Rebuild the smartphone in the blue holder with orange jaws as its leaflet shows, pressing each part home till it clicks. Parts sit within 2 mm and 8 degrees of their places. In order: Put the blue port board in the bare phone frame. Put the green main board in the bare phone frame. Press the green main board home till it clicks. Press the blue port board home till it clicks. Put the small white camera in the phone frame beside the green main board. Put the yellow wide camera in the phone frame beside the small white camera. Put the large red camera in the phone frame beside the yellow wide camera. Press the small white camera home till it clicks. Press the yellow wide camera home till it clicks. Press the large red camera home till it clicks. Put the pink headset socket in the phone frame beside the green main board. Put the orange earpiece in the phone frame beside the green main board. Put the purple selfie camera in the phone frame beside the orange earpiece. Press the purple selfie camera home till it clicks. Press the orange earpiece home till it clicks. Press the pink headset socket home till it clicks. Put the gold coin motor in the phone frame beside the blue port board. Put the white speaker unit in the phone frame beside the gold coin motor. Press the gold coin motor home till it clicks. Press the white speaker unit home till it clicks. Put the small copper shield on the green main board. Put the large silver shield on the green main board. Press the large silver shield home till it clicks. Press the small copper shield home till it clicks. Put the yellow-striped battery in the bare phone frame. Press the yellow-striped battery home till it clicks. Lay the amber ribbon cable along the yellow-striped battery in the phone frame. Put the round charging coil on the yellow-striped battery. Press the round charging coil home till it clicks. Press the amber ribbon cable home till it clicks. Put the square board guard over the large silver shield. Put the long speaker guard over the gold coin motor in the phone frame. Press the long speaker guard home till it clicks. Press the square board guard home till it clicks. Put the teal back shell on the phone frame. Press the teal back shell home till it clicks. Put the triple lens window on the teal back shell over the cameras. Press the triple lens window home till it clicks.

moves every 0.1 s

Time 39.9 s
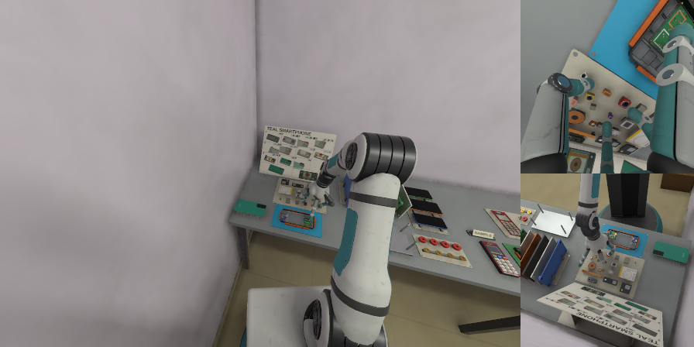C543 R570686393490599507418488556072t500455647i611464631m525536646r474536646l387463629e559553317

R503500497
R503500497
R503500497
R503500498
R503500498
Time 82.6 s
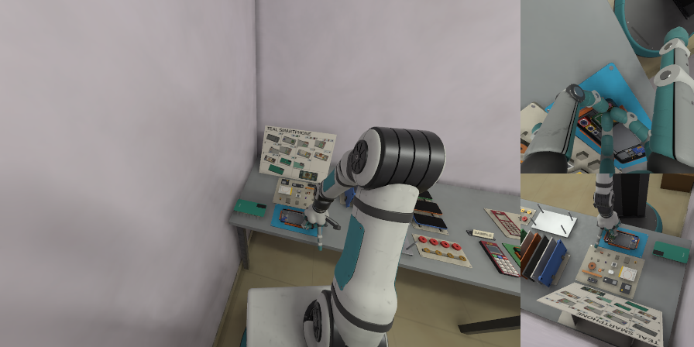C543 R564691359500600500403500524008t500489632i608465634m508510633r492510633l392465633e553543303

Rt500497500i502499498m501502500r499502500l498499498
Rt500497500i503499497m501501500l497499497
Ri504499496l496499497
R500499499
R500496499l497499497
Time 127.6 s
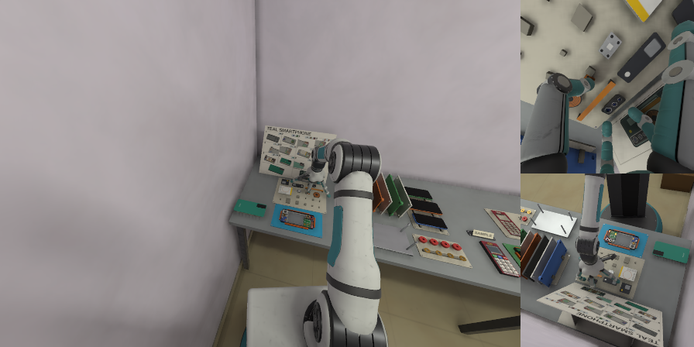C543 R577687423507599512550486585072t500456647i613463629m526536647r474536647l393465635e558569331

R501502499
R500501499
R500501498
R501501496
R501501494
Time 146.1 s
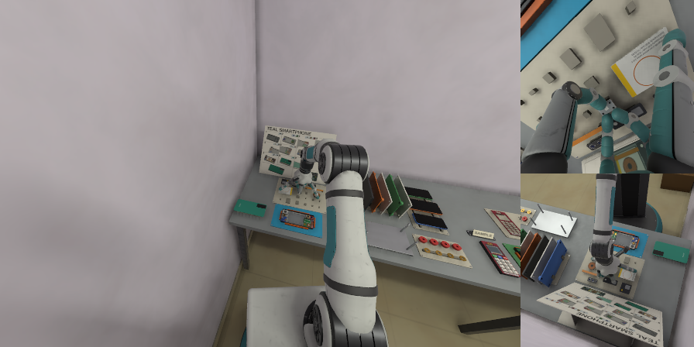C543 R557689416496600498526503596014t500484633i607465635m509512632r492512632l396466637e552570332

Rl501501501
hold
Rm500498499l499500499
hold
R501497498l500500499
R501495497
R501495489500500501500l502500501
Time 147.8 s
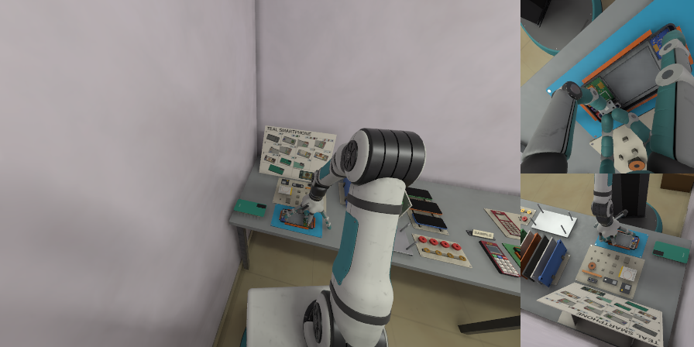C543 R560688368494599492526509596014t500484633i605466635m509512632r491512633l398467638e553547309

R501505494i496501503
R501506498
R500505500
R500502500
hold
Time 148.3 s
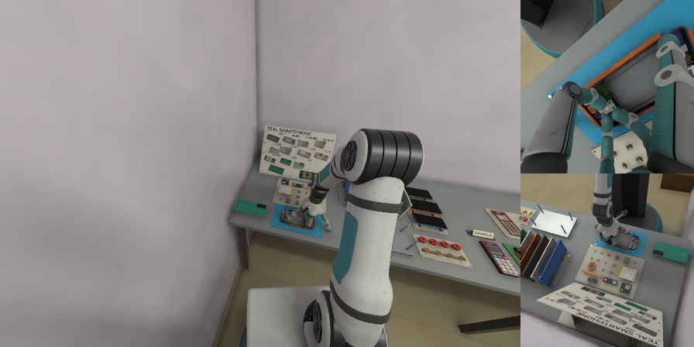C543 R560690367493599491526510596014t500484633i602467638m509512632r491512633l398467638e554548310

hold
R501500499
Rm501499500r499499500
Rt500501499m500499500r500499500
Rt500499500m500501500r500501500
Rr499501500
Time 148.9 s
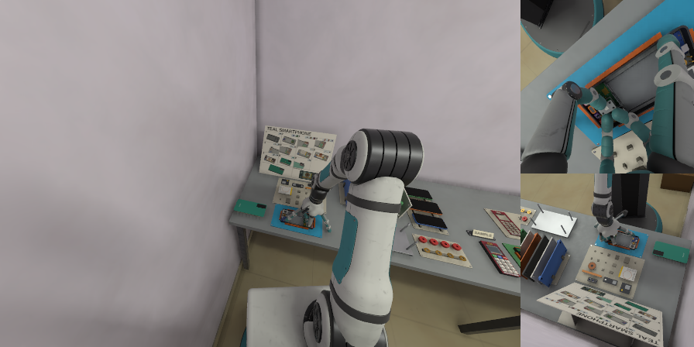C543 R560691367493599491526510596014t500484633i602467638m509512633r491512633l398467638e554548310

Rt500499500m501501500
Rt500498500i503499498m502502500r498502500l497499498
hold
hold
R500498499
R500495499
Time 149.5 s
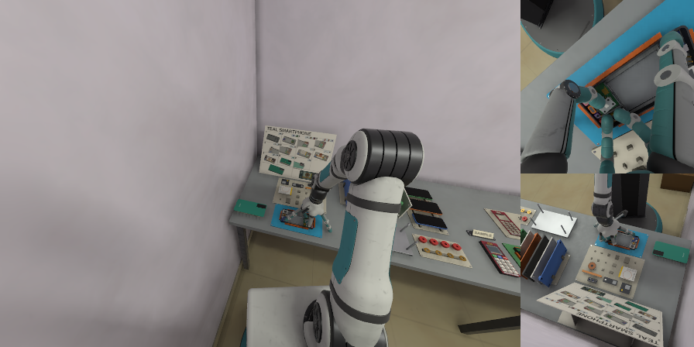C543 R560690367493599491526510596020t500482633i604466636m510515633r490514632l395466636e554548310

R501491499i503499498l497499498
R501487500i505498495l495498496
R501484500501500499500t500499500i506498494m501501500r499502500l494498495
R501486500502500499500t500495500i506498495m503504500r497504500
R501491501503500499500t500492500m505507500r495507500l497499497
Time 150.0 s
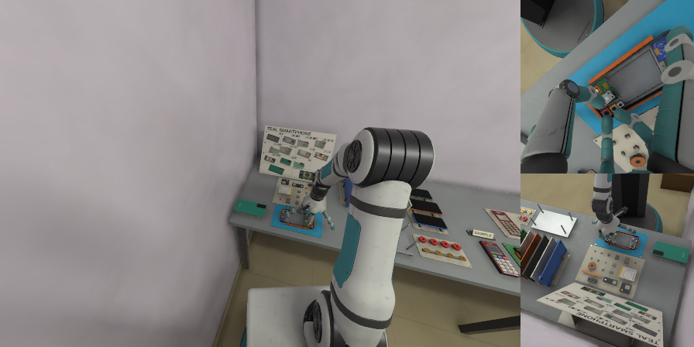C543 R560684367494600493526508596023t500480633i610464631m511516633r489516632l390464631e553544306

R502496502505500498500t500490500m506509500r494509500l498500498
R502498502506500497500t500489502m507509502r493509502
R503499502507500497500t500489506m507509506r493510506
R503499502508500497500t500491508m507510510r493510510
R503499503508500497500t500491510m506508511r494508511
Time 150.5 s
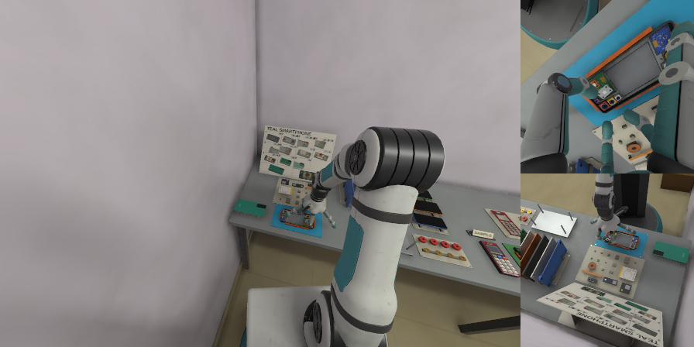C543 R561683369499600504526496597056t500464638i612463630m521529638r479529638l388464629e552542302

R503499503508500497500m505507508r495506508
R503500503507500497500t500496504
R502499502506500498500
R502499501505500498500
R502499500503500499500t500498501
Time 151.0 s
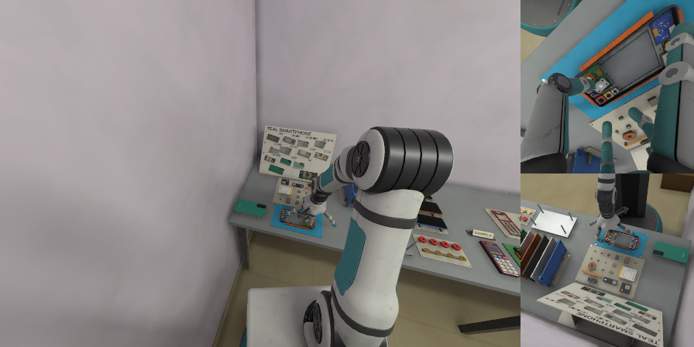C543 R562683371504599516525484595072t500457646i612463630m526536646r474536646l388464629e551541300

hold
R501499500501500500500
hold
hold
hold
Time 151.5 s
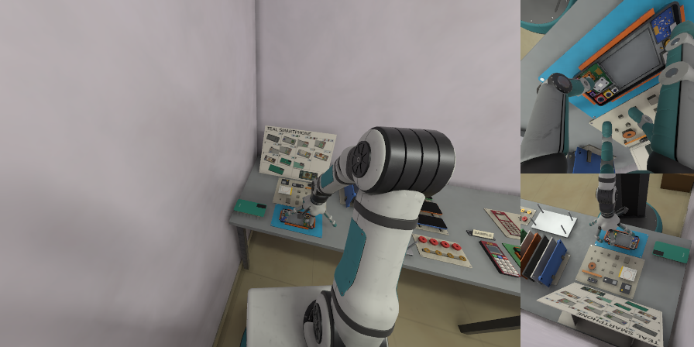C543 R563683371504598517525482595073t500456647i612463630m526536646r474536646l388464629e551541299

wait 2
R498499501
R496499504
R495500506500501500500
R494500507
R496500504
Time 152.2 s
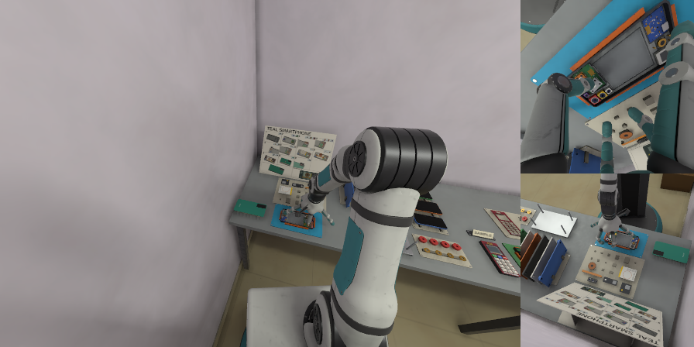C543 R560684374504598517526483595073t500456647i612463630m526536646r474536646l388464629e550541301

R499501501
hold
hold
hold
R500502500
R500505500
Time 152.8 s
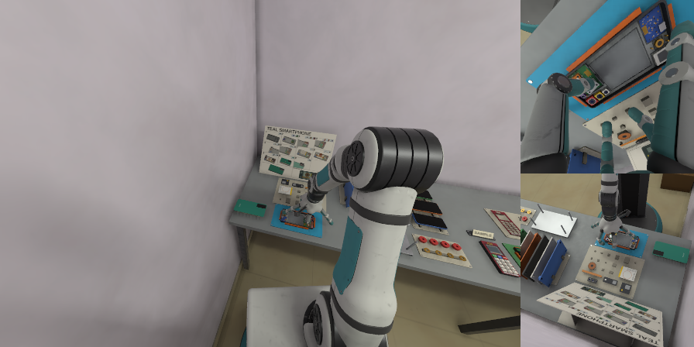C543 R560684374504598517526482595073t500456647i612463630m526536646r474536646l388464629e550542302

R501505499
R501502499
R501500500
R501499502
R501499502
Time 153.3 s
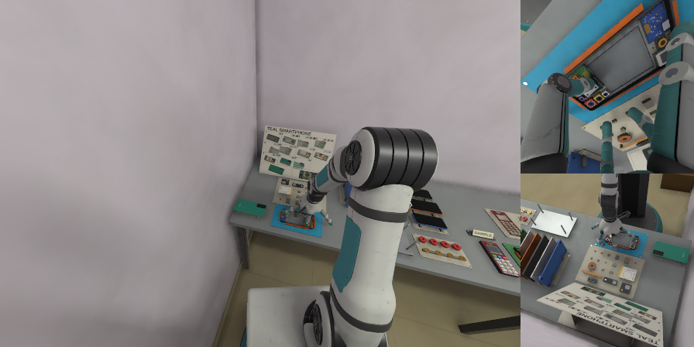C543 R560686375504598517526482595073t500456647i612463630m526536646r474536646l388464629e550543303

R501499501
hold
hold
hold
R500499497
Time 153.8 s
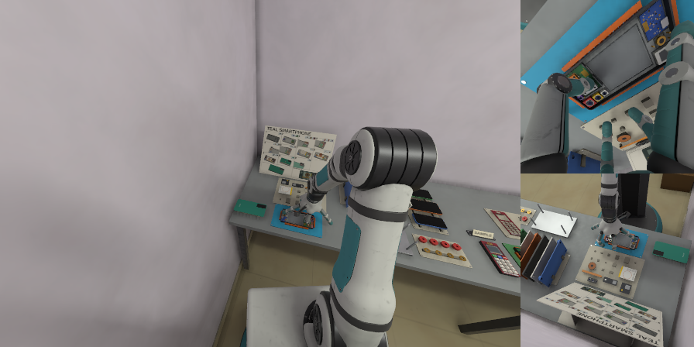C543 R560686376504598517526482595073t500455647i612463630m526536646r474536646l388464629e551543304

R500496497
R500493498
R501492499
R501493500
hold
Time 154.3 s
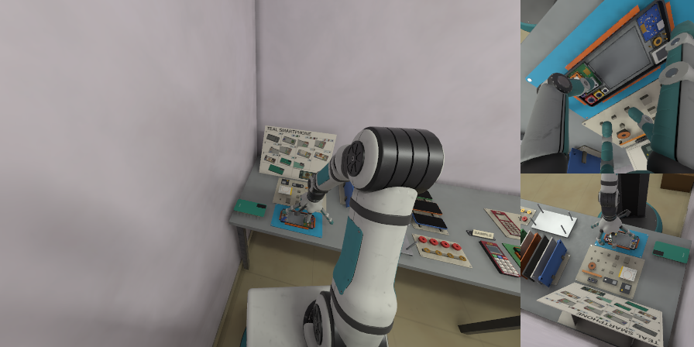C543 R560683375504598517526482595073t500456647i612463630m526536646r474536646l388464629e550542301

R500497499
hold
hold
hold
R505500502
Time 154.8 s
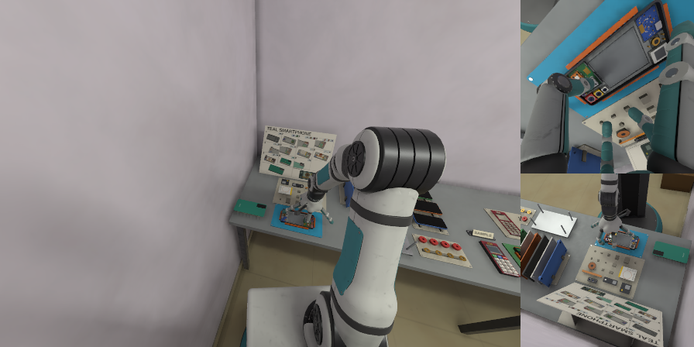C543 R560683375504598517526482595073t500456647i612463630m526536646r474536646l388464629e550541301

R508501505
R507501504
R505501502
R503504501
R501509500
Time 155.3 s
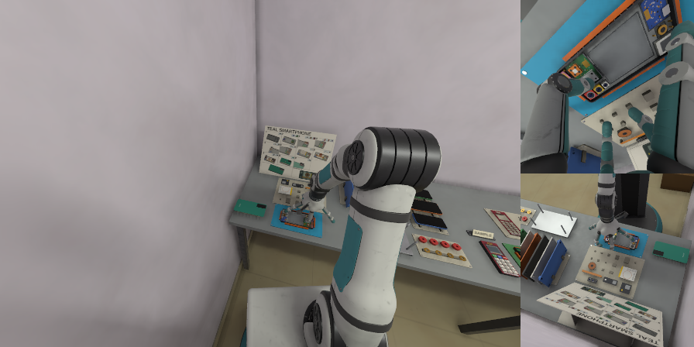C543 R563685377504598517526482595073t500456647i612463630m526536646r474536646l388464629e551543303

R500512499
R500512499
R500515500
R501519501
R501519502
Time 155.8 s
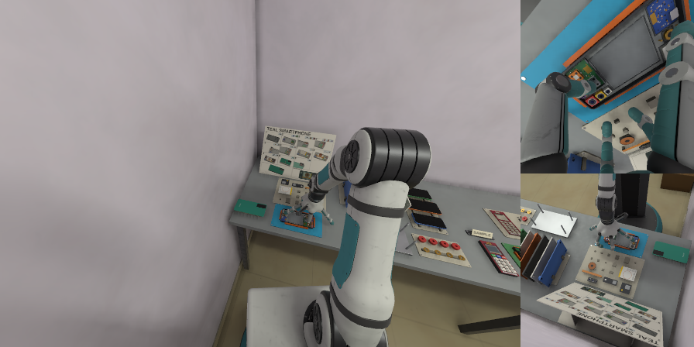C543 R562688377503599514526486595069t500461643i612463630m526536646r474536646l388464629e552545308

Rt500495504
R502509504t500492506
R502500504t500491506
R502493503t500491506
R501488499504500499500t500493504
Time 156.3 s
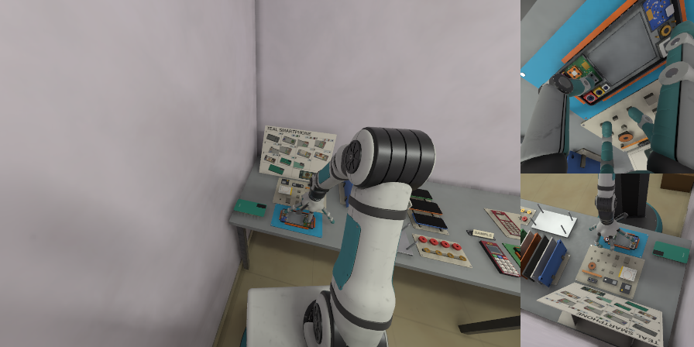C543 R563686377504599514526485595073t500455648i612463630m526536646r474536646l388464629e552544305

R500489491t500495502
R500494484502499499500t500502498
R501498485t500504497
R501500489t500504497
R501504495t500502499
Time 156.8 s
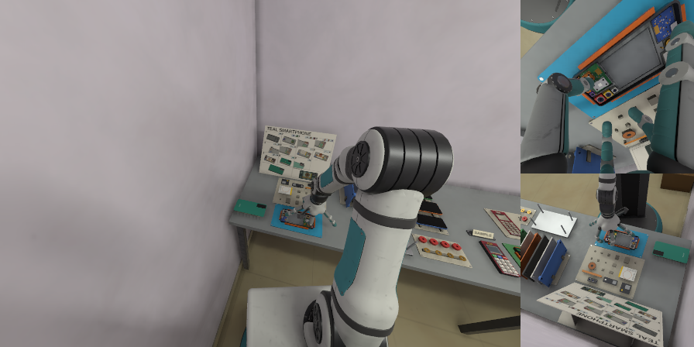C543 R563684371505598517525482595073t500455647i612463630m526536646r474536646l388464629e551541300

R501509498
R500511499
R500512499
R501515500
R501518501
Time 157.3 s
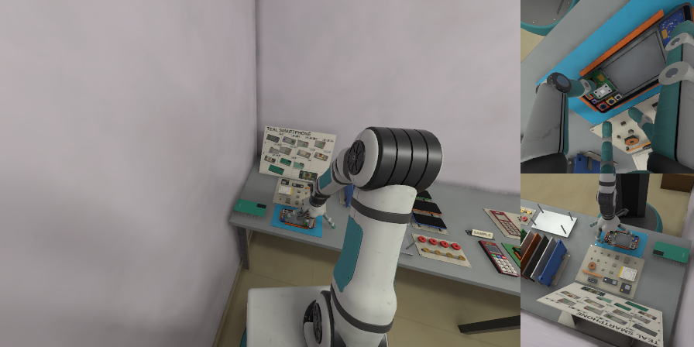C543 R563687371504599515525484595070t500459644i612463630m526536646r474536646l388464629e552543304

R501519502t500496503
Rt500494504
R502511504t500492506
R502504505t500490506
R502498504t500490506
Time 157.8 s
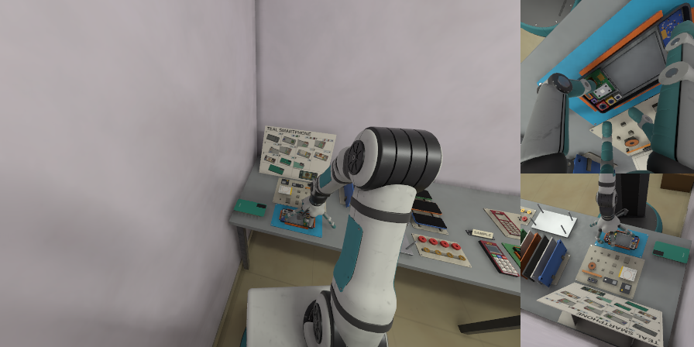C543 R562687371504599514525486596071t500458646i612463630m526536646r474536646l388464629e552543304

R501494501t500496501m498498498r502498498
R501490499t500502499m498497499r502498499l501500501
R501487499t500506498i498501502m498497500r502498500l504501504
R501489499i496502503l505501504
R500493499t500500499i501500499m500500499r500500499l499500499
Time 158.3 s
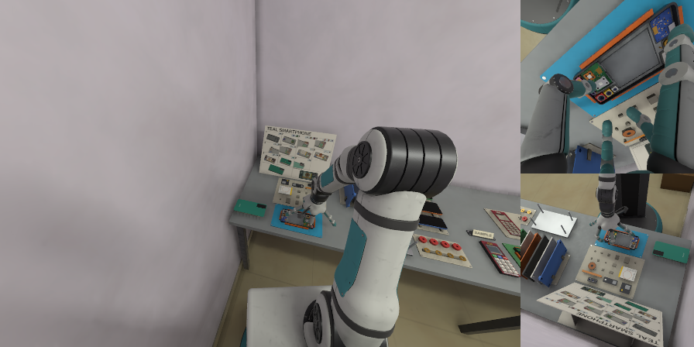C543 R563682371505598517525483595066t500460646i610464631m524533646r476534646l390464632e551540299

Rt500499500i501500499m500500499r500499500l498499498
Rt500500499i498500502m499499499r501499499l501500501
Rt500502499i494502505l505502505
Rr501499499l506502505
R500500501t500499499i504499496m501501499r499501499l496499496
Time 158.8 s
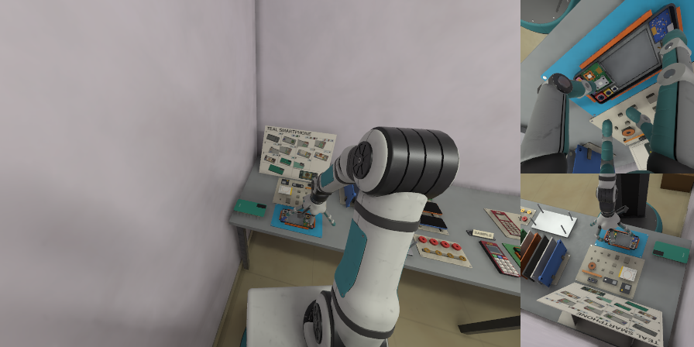C543 R563682371505598517525482595063t500460644i606466635m523532645r477532644l394465635e551540298

R497500506499500501500t500502495m499498495r501498495
R493500514498500501500t500501500i505498496m500500499r500499500l495498496
R487502525497500501500t500499499i503499498m500500499r500500499l497499498
R481503536496500501500t500501498m500500499r500501499
R477504545495500501500t500503497i499500501m498498498r502498498l501501501
